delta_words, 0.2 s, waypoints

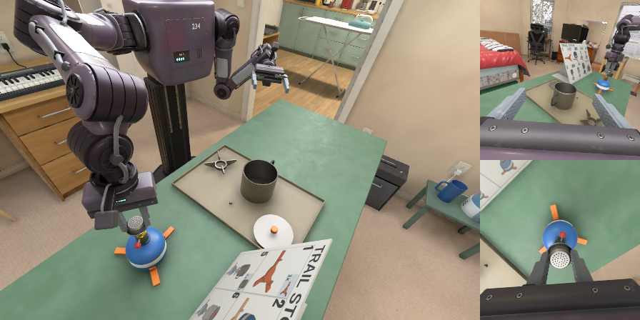R -185 424 247, 0 100 0, -94 0 -35, 34. L 144 328 764, 2 14 -99, -100 -6 -3, 110. Base. Camera 575, 6 67 74, 100 -9 0

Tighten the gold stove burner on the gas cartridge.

R down 1 cw 50 close 34 L right 0 tipaway 0 B500500501
